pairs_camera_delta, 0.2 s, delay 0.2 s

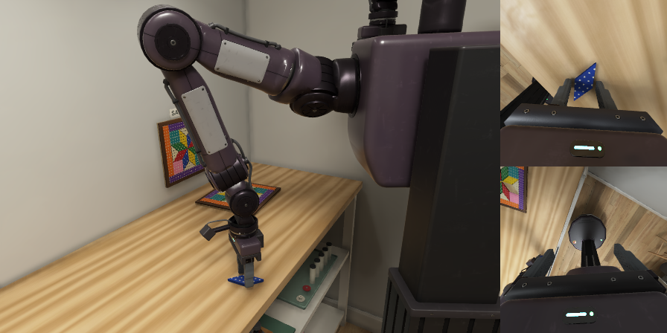R 346 -251 850, 4 94 33, 100 -1 -8, 110. L -11 268 770, 3 94 33, -32 -30 90, 45. Base. Camera 528, -4 -94 -33

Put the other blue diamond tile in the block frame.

R: position x=+0 y=+0 z=+0 rotation rx=+0.1 ry=+0.0 rz=+0.0 | L: position x=+0 y=+2 z=+1 grip=-40 | base forward=+0 left=+0 turn_left=+0.0
